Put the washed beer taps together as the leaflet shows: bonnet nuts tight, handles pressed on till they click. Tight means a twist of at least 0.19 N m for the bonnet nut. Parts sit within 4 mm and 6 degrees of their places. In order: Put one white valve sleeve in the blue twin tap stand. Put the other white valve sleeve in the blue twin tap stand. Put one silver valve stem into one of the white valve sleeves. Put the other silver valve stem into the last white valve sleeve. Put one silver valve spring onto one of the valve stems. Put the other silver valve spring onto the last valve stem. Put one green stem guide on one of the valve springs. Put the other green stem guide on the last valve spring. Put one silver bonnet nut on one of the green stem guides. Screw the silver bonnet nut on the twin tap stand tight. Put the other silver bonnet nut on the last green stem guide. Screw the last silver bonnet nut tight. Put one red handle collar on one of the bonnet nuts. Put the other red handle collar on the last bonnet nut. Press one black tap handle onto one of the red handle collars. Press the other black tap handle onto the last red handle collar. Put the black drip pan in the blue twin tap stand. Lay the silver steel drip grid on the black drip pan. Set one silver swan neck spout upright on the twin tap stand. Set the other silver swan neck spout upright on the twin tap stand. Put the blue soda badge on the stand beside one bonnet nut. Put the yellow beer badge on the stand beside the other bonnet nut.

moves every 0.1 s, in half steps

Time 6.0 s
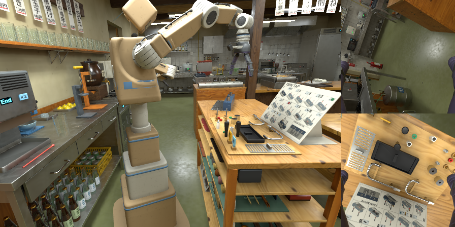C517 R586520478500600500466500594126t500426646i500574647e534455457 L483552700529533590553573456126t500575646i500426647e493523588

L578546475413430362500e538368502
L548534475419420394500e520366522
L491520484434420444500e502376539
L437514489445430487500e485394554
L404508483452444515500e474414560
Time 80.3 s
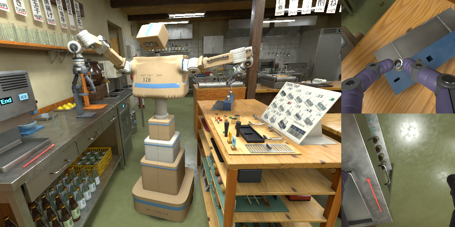C517 R371539501500600500596500471126t500426646i500574647e383473554 L617553617462575554582501557009t500513646i500487647e604499540

L518504565502508500500e519512538
L511516539e511510525
L505520517e505510505
L501510506e500504498
Le499500496
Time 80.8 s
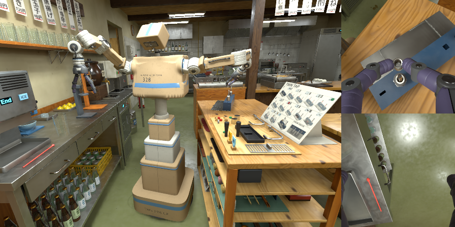C517 R371539501500600500596500471126t500426646i500574647e383473554 L620557626464574556584501554009t500513646i500487647e607502547

hold
hold
hold
hold
L500500502
hold
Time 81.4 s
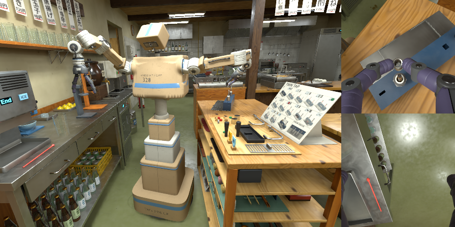C517 R371539501500600500596500471126t500426646i500574647e384473554 L620557626464574556584500554009t500513646i500487647e607502546

hold
hold
L507506493
L513514486
L508518489
L502518498
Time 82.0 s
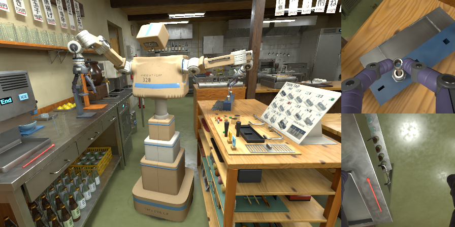C517 R371539501500600500596500471126t500426646i500574647e384473554 L622560624464574556584500554009t500513646i500487647e607502546

L500520502
L499526504498500498500
L497540504
L498550502
L500548502
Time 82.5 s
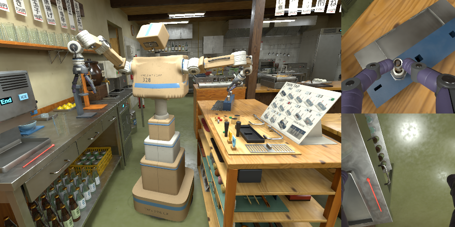C517 R371539501500600500596500471126t500426646i500574647e384473554 L622570623464575556584500554009t500513646i500487647e607504546

L502542502
L500532502
L500522502
hold
hold
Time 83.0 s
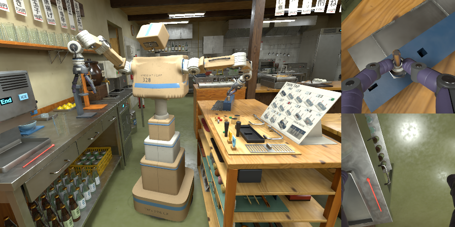C517 R371539501500600500596500471126t500426646i500574647e384473554 L622578623464575556584500554009t500513646i500487647e608506547

hold
Lt500497499i500504499
Lt500501500i500501500
Lt500502500i500498500
Lt500504500i500496500
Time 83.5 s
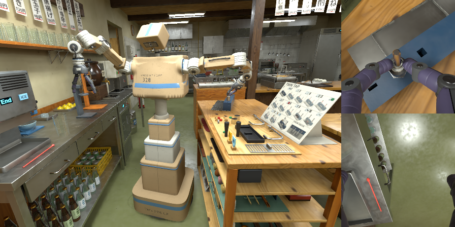C517 R371539501500600500596500471126t500426646i500574647e384473554 L622578623464575556584500554012t500515646i500485647e608506547

Lt500508500i500492500
Li500493500
Lt500504500i500496500
hold
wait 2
L497474504
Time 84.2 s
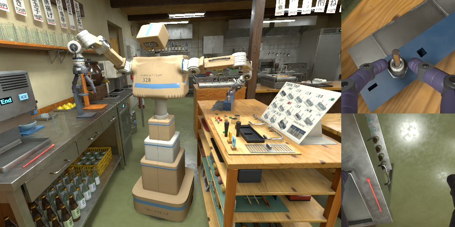C517 R371539501500600500596500471126t500426646i500574647e384473554 L622578623464575556584500554026t500522646i500479647e608506547

L497448504t500502500i500498500
L496424499
L492414490
L477438461500496500500i500499499
L461476431500494502500
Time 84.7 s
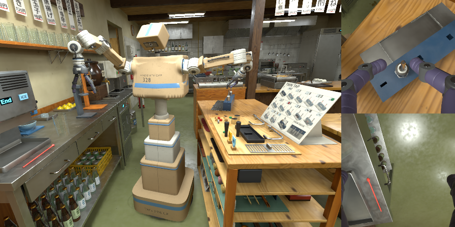C517 R371539501500600500596500471126t500426646i500574647e384473554 L620561619465575556584499554030t500524646i500477647e604499541

L456502416500490502500
L454516411500488502500
L454522413500486502500
L456526416500482502500
L456528416500482502500
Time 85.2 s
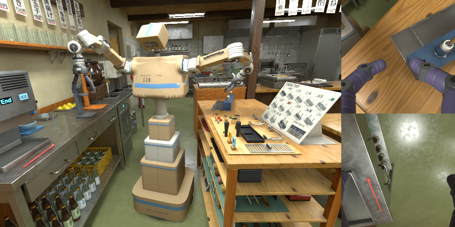C517 R371539500500600500596500471126t500426646i500574647e384473554 L608565595458575552577500564030t500524646i500477646e593493526

L456526416498482500500
L456526416498480500500
L454526413498478502500
L456526416500480502500
L457526418500480500500
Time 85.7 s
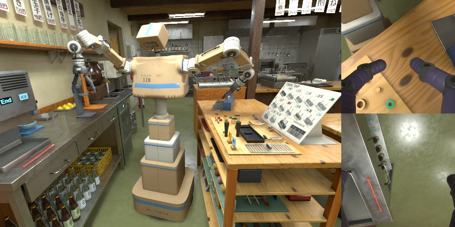C517 R371539500500600500596500471126t500426646i500574647e384473554 L596573570449574544565500576030t500524646i500477646e586486521

L458526416498480500500
L457526418498482500500
L457526418498484500500
L456530416498486500500
L457536418498486500500
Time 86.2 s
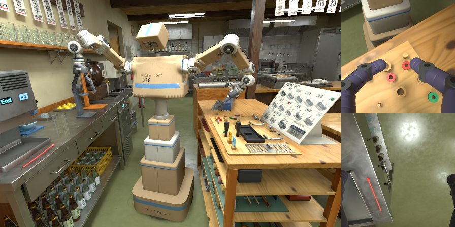C517 R371539500500600500596500471126t500426646i500574647e384473554 L584582546443574535552499585030t500524646i500477646e584483522

L462540425498488502500
L471542443
L479542463498496500500
L487536481
L496524497
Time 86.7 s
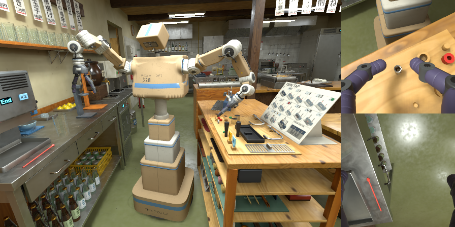C517 R371539500500600500596500471126t500426646i500574647e383473554 L577593531441574532547499588030t500524646i500477646e587490521

L500510502
hold
hold
hold
hold
L497510504
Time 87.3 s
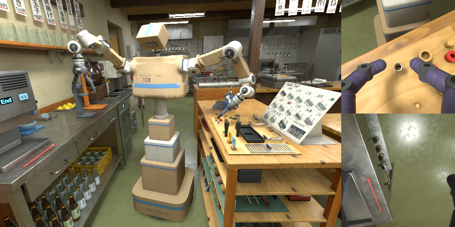C517 R371539500500600500596500471126t500426646i500574647e383473554 L577595531441574531547500588030t500524646i500477646e588491521

L495524503
L497524504
L499520504
L500516502
L498510502
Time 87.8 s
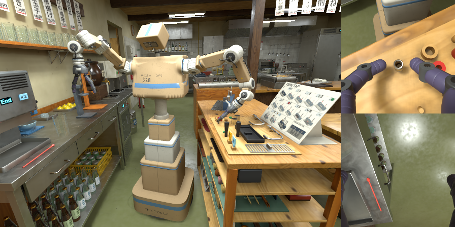C517 R371539500500600500596500471126t500426646i500574647e383473554 L577602531441574531547500588030t500524646i500477646e589497520

hold
hold
L500498502
Lt500495500i500504500
hold
Lt500495500i500504500
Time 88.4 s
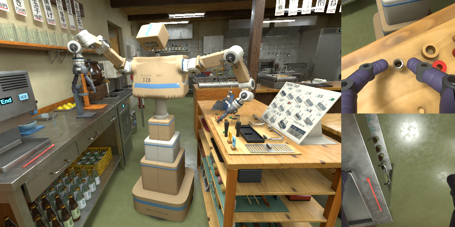C517 R371539500500600500596500471126t500426646i500574647e383473554 L577603531441574531547500588023t500519646i500480646e590497520

Lt500495500i500504500
Lt500495500i500504500
Lt500495500i500504500
Lt500495500i500504500
Lt500495500i500504500
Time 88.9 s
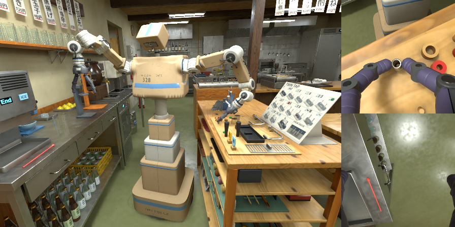C517 R371539500500600500596500471126t500426646i500574647e383473554 L577602531441574531547500588011t500512646i500485647e590497520

Lt500499500i500501500
Lt500497498i500504498
Lt500495497i500507497
hold
Lt500494498i500507498
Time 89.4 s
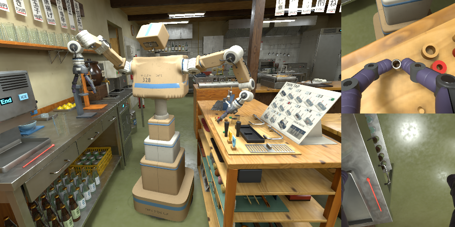C517 R371539500500600500596500471126t500426646i500574647e383473554 L577603531441574531547500588009t500511646i500485646e590497520

hold
hold
Lt500495498
hold
L498496502
hold
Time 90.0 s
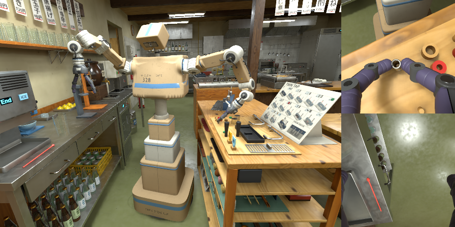C517 R371539500500600500596500471126t500426646i500574647e383473554 L577602531441574531547500588009t500511646i500485646e590497520

L498496502
hold
hold
L498472502
L501448506
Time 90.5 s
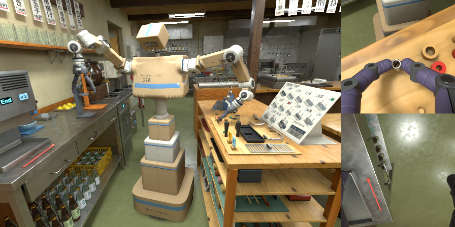C517 R371539500500600500596500471126t500426646i500574647e383473554 L577600531441574531547500588009t500511646i500485646e589495520

L509432528500502500500
L520428555500504500500
L530436573500508502500
L538448585500512502500
L539458589502514500500
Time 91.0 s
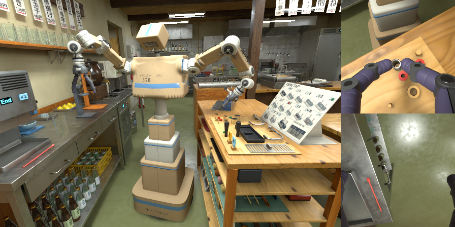C517 R371539501500600500596500471126t500426646i500574647e383473554 L583584545443575533551501586009t500511646i500485646e585484522

L539462591502516500500
L539464589502518500500
L539464589502518500500
L539466591502520500500
L537468589502522500500
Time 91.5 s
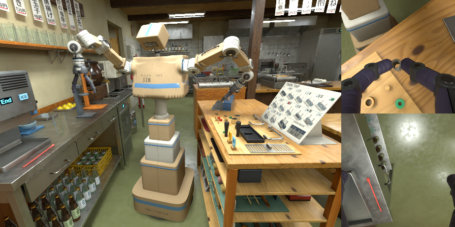C517 R371539500500600500596500471126t500426646i500574647e384473554 L595575570449575542565501576009t500511646i500485646e586487521

L539466589502522500500
L539464591500524500500
L537466589500524498500
L539466591502524498500
L539466589502524500500
